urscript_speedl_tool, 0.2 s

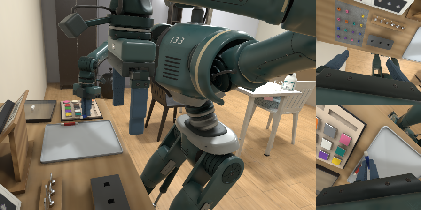R -277 394 906, -2 100 -7, 92 -1 -38, 9. L -41 146 355, 0 100 0, -37 0 93, 110. Base. Camera 455, 3 34 94, 100 -9 0

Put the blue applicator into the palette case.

speedl(in_tool([0.134, -0.040, -0.011, -0.05, -0.01, -0.71]), a=5) # right
rq_move(254) # right
speedl(in_tool([0.000, 0.000, 0.000, 0.00, 0.00, 0.00]), a=5) # left
rq_move(0) # left
set_base([0.000, 0.000, 0.00])
